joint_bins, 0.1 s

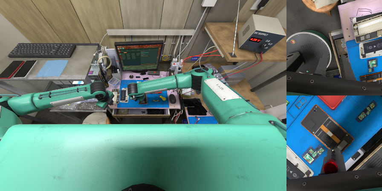R joints 66 9 -105 94 -129 84 -49, 489 28 74, 23 -16 -96, -59 -80 -1, 6. L joints 51 57 -82 127 58 -83 -44, 395 237 136, 0 1 -100, 91 -42 -1, 27. Torso joints 741. Base. Head 0 60. Camera 122 2 765, 50 0 -87, 0 -100 0

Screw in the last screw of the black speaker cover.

133 131 120 133 124 113 96 0 128 128 128 128 128 128 128 62 128 128 128 128 128 128
